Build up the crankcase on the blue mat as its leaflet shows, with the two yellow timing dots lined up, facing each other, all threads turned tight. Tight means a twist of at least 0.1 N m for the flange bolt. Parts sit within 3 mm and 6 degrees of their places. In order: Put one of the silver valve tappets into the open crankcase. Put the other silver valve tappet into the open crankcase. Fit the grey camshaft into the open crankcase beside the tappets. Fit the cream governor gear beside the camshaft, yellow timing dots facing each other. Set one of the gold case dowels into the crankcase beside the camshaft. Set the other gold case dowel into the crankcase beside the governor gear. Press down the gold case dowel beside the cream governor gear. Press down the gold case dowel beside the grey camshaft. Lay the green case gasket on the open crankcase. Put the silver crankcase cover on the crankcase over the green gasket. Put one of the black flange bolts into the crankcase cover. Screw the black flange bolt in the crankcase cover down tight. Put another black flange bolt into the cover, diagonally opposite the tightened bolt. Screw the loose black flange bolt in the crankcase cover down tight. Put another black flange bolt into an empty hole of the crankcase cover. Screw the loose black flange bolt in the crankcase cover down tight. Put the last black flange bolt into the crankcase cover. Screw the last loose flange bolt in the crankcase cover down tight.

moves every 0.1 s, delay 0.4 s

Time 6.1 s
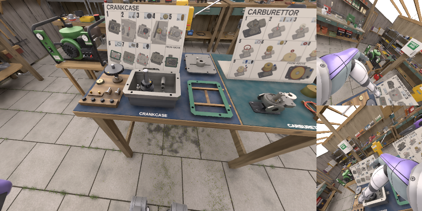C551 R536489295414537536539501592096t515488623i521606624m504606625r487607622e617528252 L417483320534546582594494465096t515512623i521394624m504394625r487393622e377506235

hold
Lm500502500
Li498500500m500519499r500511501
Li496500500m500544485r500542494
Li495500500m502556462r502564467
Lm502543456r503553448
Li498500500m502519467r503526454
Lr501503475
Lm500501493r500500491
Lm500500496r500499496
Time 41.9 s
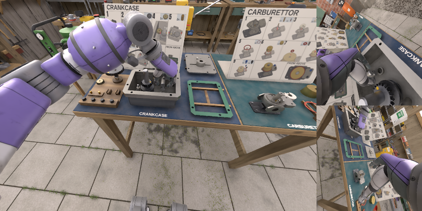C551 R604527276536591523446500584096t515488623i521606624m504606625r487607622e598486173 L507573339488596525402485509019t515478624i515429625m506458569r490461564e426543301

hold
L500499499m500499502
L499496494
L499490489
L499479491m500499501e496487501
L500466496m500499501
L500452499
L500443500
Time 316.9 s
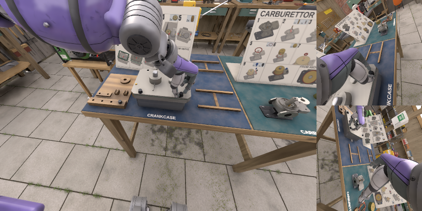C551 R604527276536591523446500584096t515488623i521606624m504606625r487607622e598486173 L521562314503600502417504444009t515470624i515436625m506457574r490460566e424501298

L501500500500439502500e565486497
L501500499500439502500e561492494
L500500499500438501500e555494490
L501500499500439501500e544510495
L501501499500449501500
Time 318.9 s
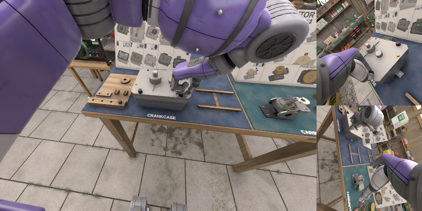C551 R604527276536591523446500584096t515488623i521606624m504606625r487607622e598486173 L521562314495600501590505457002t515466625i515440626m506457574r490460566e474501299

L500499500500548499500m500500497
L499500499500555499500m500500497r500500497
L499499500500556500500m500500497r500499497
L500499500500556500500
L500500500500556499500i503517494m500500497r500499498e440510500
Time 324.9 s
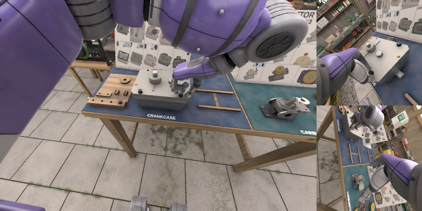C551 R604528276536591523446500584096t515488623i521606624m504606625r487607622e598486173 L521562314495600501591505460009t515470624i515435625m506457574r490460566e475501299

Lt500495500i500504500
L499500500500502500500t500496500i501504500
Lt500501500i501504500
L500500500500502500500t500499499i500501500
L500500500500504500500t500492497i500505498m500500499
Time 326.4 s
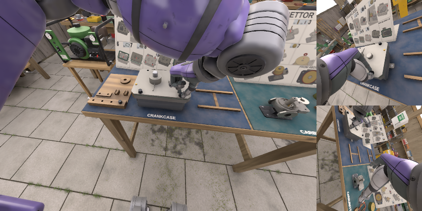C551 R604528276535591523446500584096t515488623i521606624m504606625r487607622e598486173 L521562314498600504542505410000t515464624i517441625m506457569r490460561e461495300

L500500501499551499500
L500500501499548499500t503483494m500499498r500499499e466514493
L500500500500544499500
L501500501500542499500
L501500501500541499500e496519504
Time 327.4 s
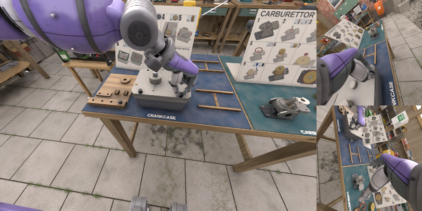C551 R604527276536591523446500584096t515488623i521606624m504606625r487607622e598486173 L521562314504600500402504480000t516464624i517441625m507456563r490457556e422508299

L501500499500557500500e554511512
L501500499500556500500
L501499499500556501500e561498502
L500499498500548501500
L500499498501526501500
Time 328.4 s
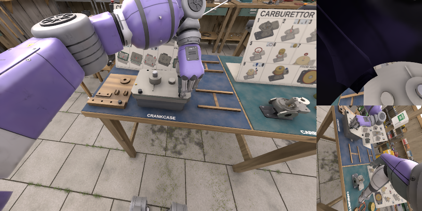C551 R604528276536591523446500584096t515488623i521606624m504606625r487607622e598486173 L521562314502600493491507599001t517464624i517442625m507456563r490457556e460523307

L499499499500496500500t500501500i500499500
L499499500500493501500t500501500i500498500
L500499500500486501500t501501499i500498499
L500499500500477500500t501502500i500497500e475497501
L499500500501462500500t501503499
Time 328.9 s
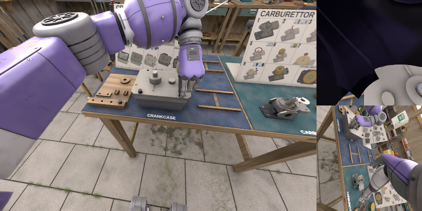C551 R604528276536591523446500584096t515488623i521606624m504606625r487607622e598486173 L521562314501600494492506599002t516465625i517441625m507456563r490457556e460522307

L498500500501447500500
L498500500500441500500t500502500m500500501e438495491
L499499500500441500500t499501500i499499500m500501505r500502505
Re500501500 L500499500500445499500m500502507r500503506e455476484
L500499499500451499500t499500500m500502505r500502507e467466483
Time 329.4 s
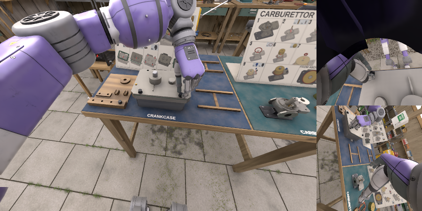C551 R604528276535591523446500584096t515488623i521606624m504606625r487607622e598486173 L521562314502600495457505590007t517468625i517438625m507456563r490457556e449522307

L500500499500456499500t499500500m500500506r500500505
L500500499500459499500i499500500m500499504r500500504e492459485
L500500499500462499500t499500500m500499504
L500500499500462500500e505483496
L500500499500459501500e508508507
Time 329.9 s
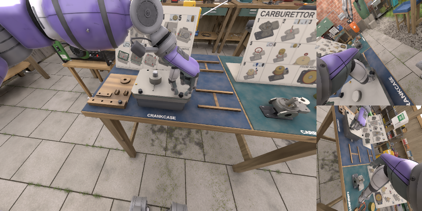C551 R604527276535591523446500584096t515488623i521606624m504606625r487607622e598486173 L521561314504600499401504512008t516470624i516436625m507458569r490460562e424512301

L500499501500453500500e518519514
L501499502501448500500
L501500501501443500500
L502499500501441500500e561484506
L501499499500439501500e567482500
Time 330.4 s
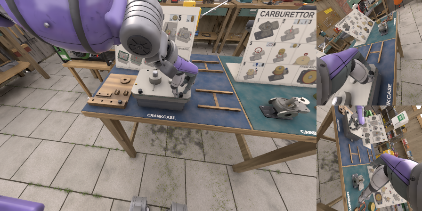C551 R604527276536591523446500584096t515488623i521606624m504606625r487607622e598486173 L521562314503600502418504443009t515470624i515436625m507457574r490460566e424501297

L500500500500439501500e564487496
L500500500500440502500e560493493
L501500500500440502500e553497491
L501500499500438501500e544515497
L501501499500453501500
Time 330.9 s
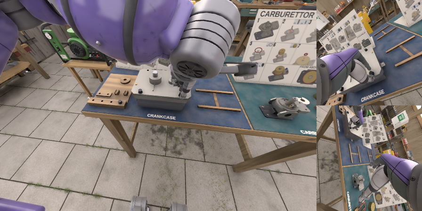C551 R604528276536591523446500584096t515488623i521606624m504606625r487607622e598486173 L521562314500600504506504400009t515470624i515436625m507457574r490460566e450498302

L500502499500476501500
hold
hold
L500500500
Lt500495500i501505500
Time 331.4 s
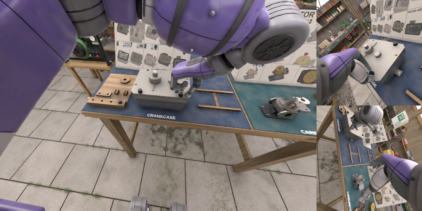C551 R604527276536591523446500584096t515488623i521606624m504606625r487607622e598486173 L521561314495600502589505455009t515470624i515436625m507457574r490460566e473501300

hold
Lt500495500i501505500
L500500500499501500500t500495500i500505500
L500500500499502500500t500499500i500501500
Lt500494498i501507498m500500499
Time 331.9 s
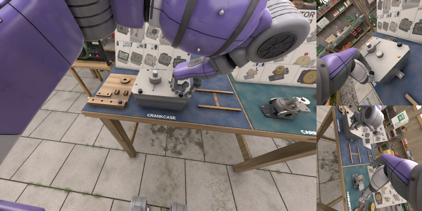C551 R604527276536591523446500584096t515488623i521606624m504606625r487607622e598486173 L521562314495600502591506460008t515470624i515437625m507457574r490460566e475501299

L500501500500502500500t501487495i502513494m500500497r500500497
L500501500500503500500t502483494i503517493
L500500500500507500500t501484494m500500497r500500497
L500499500500514499500t501484494i503517494m500500497r500500497
L500499500500527499500m500500497e486480496
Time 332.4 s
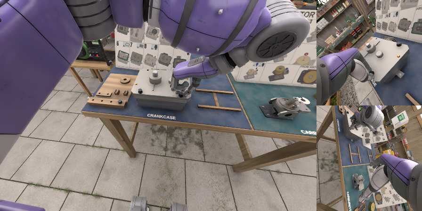C551 R604527276536591523446500584096t515488623i521606624m504606625r487607622e598486173 L521561314495600501591505458002t515466625i516441626m507457574r490460566e474501299

L500500500500542500500m500500497r500500497e476474495
L499500500500552500500
L499500500500555499500m500500497r500499497
L499500501500554499500
L500500501500555500500
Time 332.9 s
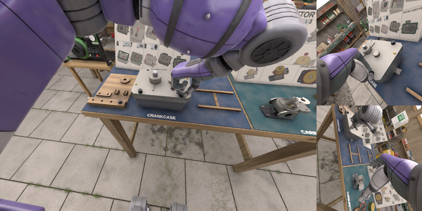C551 R604527276536591523446500584096t515488623i521606624m504606625r487607622e598486172 L521562314496600502579504439000t515464624i516442625m507456569r490460561e471498299

L500500500500555500500m500500497r500499498
L500500500499556499500e441516496
L500500500499553499500
L500500500499549499500t502483494m500499499r500498499
L500500500499545500500
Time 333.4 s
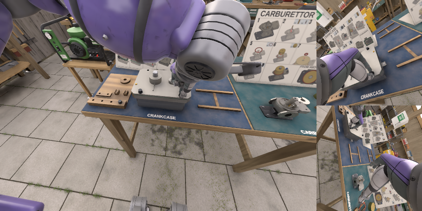C551 R604527276535591523446500584096t515488623i521606624m504606625r487607622e598486173 L521562314500600505493505400000t515465624i516443625m507456566r490459558e447495300

L500500501500543500500
L500500501500541499500
L500500501500540499500e501518505
L500500501500542499500
L500500500500544500500
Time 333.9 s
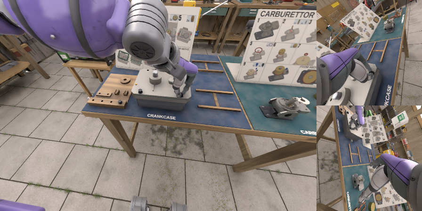C551 R604528276535591523446500584096t515488623i521606624m504606625r487607622e598486173 L521562314503600502416504446001t515465624i516442625m507456563r490457555e424504298

L500500500500548500500e528526514
L501500500500553500500
L501500500500556500500e551512513
L501500500500556500500
L501500500500557500500
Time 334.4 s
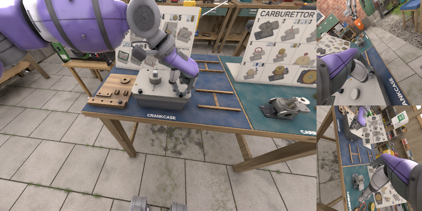C551 R604527276536591523446500584096t515488623i521606624m504606625r487607622e598486173 L521562315505600499401505511001t516465624i516442625m507455563r490457555e425516302

L501499500500556500500e562497500
L500499499500540501500
L500499499501518501500
hold
hold
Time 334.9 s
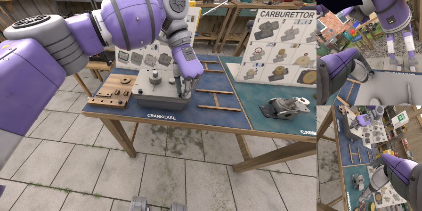C551 R604528276536591523446500584096t515488623i521606624m504606625r487607622e598486173 L521562314503600494462506592001t516465624i516442625m507455563r490457555e451524307

L500499500501499501500t500485495i502515494
L500499500501498501500t500493498i501507498
L500498500501496500500t500501500i501500500
L500498500500493500500i500499500
L500499500500486500500t501502500i500498500
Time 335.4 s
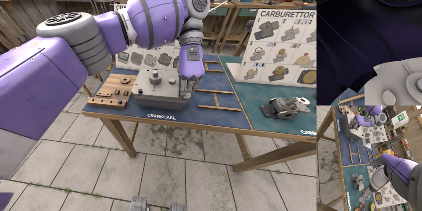C551 R604528276536591523446500584096t515488623i521606624m504606625r487607622e598486173 L521562314500600493497507600001t516465624i516443625m507455563r490457555e462522306

L499500501500478500500t500502500i499498500
L499500501500464500500t500504500i499496500e461499501
L499500500500450500500t500503500
L499500500500445500500t500501500e441494493
L499500500500444500500i500498500m500500502r500502503
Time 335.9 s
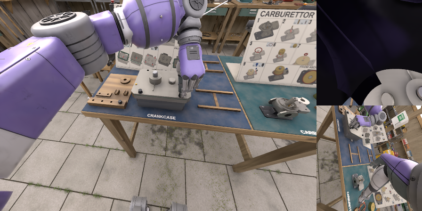C551 R604528276536591523446500584096t515488623i521606624m504606625r487607622e598486173 L521561314501600494485506599004t516467624i516441626m507455563r490457555e459522307

L499500500500444500500m500501507r500501505e450480486
L500500499500445499500m499500506r500501505e461470483
L500499499500452499500t500501500m499500503r500501506e476461483
L500499499500460499500m500502504r500501505
L500500499500463500500t499501500m500501504r500501505
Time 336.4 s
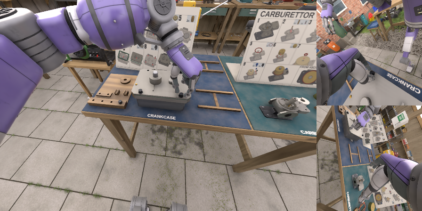C551 R604528276535591523446500584096t515488623i521606624m504606625r487607622e598486173 L521562315503600497416504555009t516470624i515437626m507455563r490457556e434520305

L500501499500463500500m500501504r500501503e503479494
L500501499500463500500e506498502
L500500500500463500500m500499502e510510508
L501499501501474499500e509512508
L501499501501489499500
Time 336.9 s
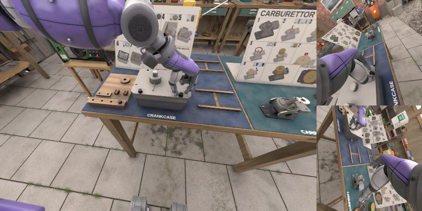C551 R604527276536591523446500584096t515488623i521606624m504606625r487607622e598486173 L521561314504600501404504474009t516471624i515436626m507458571r490459564e423501297

L500500501
hold
hold
hold
L500501499t500496500i500505500
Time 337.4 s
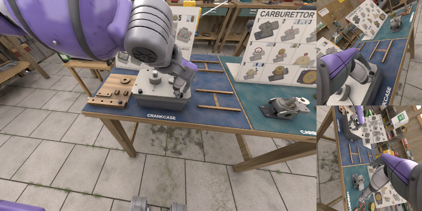C551 R604528276536591523446500584096t515488623i521606624m504606625r487607622e598486173 L521562314504600503428505431009t515471624i515436626m506457574r490460566e426504299

L500502499t500495500i500506500
L500502499500501501500i500506500
Lt500495500i501506500
L500500500500502500500t500499500i500502499
Lt502486495i503516494m500500499r500500499
L500501500500503500500t504471487i506530485m500500497r500500497
L500500500500504500500t506461479i509539476
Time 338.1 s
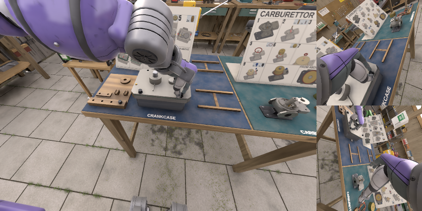C551 R604528276536591523446500584096t515488623i521606624m504606625r487607622e598486173 L521562314503600503428505431003t515467624i515440626m506456574r490460566e426504299

L500500500500511500500m500500497r500500497
L500500500500519500500m500500497r500500497
L500500500499528500500m500500497
L500500500499535500500m500500497r500500497
L500500500500539499500
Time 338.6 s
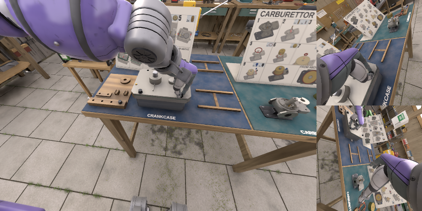C551 R604528276536591523446500584096t515488623i521606624m504606625r487607622e598486173 L521562314503600503424505435000t515464624i516443625m506456572r490460564e425505299

L500500500500541499500m500500497r500499497e503533508
L500500500500542500500
L501500500500545500500
L501500500500540499500i509539476m500500497r500499498
L501500500500530499500
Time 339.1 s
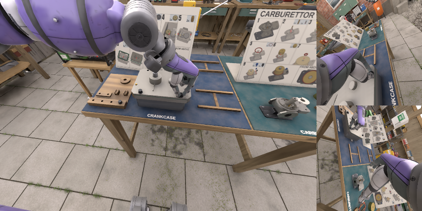C551 R604528276536591523446500584096t515488623i521606624m504606625r487607622e598486173 L521563314504600500404504474000t515464624i516443625m507456568r490460560e421511299

L501500499500524500500
L501500499501521501500t502463479m500499499r499499499e521500505
L501500499501520501500
L501500499500520500500
L501500499500520500500
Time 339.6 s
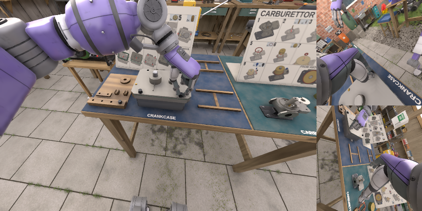C551 R604527276536591523446500584096t515488623i521606624m504606625r487607622e598486172 L521562314505600496413506549000t518464624i516443625m507456564r490458556e431524304

L501499499501520501500t499464480
L501499498501521501500
L501500498501521501500e524493502
L501500498501521501500
L500499498501521501500t495464480e523492500
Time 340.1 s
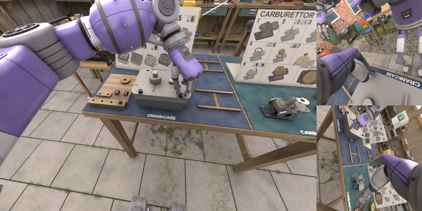C551 R604528276536591523446500584096t515488623i521606624m504606625r487607622e598486173 L521563314504600495436507577000t520463623i516443625m507455563r489457556e442526306

L500499498501516501500
L500499499501508501500
hold
Lt492464480i508539475
hold
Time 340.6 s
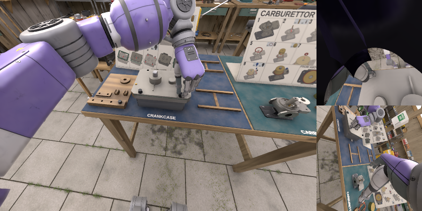C551 R604527276536591523446500584096t515488623i521606624m504606625r487607622e598486172 L522562314502600494469506595000t523463623i516443625m507455563r489457556e454524307

L499499498501506501500
L500499498501515501500t491464480
L500499499500516501500
L500499499500510501500
Lt489464480
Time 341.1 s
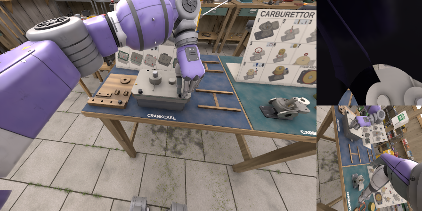C551 R604528276536591523446500584096t515488623i521606624m504606625r487607622e598486173 L522563314502600494476506597000t523463623i516443625m507455563r489457556e456524307

hold
hold
L500500499500500500500
Lt488464480i508540474
hold
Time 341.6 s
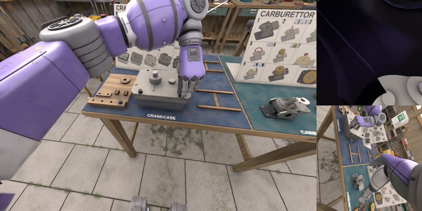C551 R604528276536591523446500584096t515488623i521606624m504606625r487607622e598486173 L522563314501600493492507599000t523463623i516443625m507455563r489457556e462524306

hold
Lt492477490i505526487
L500499499502501501500t498496499i501505499
Lt500501500i500499500
L499499499502501501500t499501500i500498500
Lt499501500i500498500
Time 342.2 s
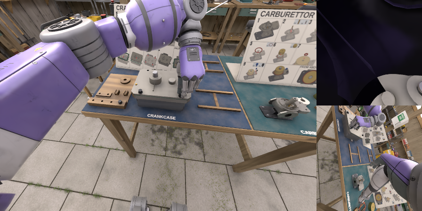C551 R604528276536591523446500584096t515488623i521606624m504606625r487607622e598486173 L522563314501600492492508599000t523463623i516443625m507455563r489457556e462524307

Lt499501500i500498500
Lt496504500i499495500m500501503r500501503
Lt492505500m500502504r500501505
Lt492504500m500501507r501501505
Lr501501506
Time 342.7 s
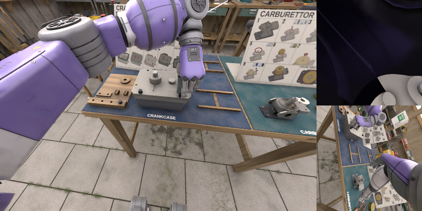C551 R604528276536591523446500584096t515488623i521606624m504606625r487607622e598486173 L522562314501600494493506600004t524467624i516441626m507455563r489457556e461524307

Lt498500500r500501505
Lm499500502r500501505
Lm499500502
L500499500t499500500
Lm500500502
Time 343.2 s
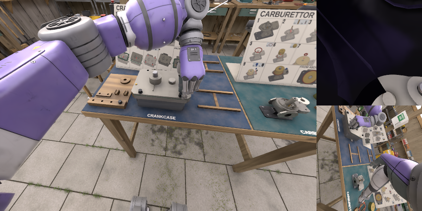C551 R604528276536591523446500584096t515488623i521606624m504606625r487607622e598486173 L522562314500600494493506600010t516471624i515436626m507456570r490459562e461524307

L500499500m500500502
L500499500m500500502
Lm500500502
hold
hold
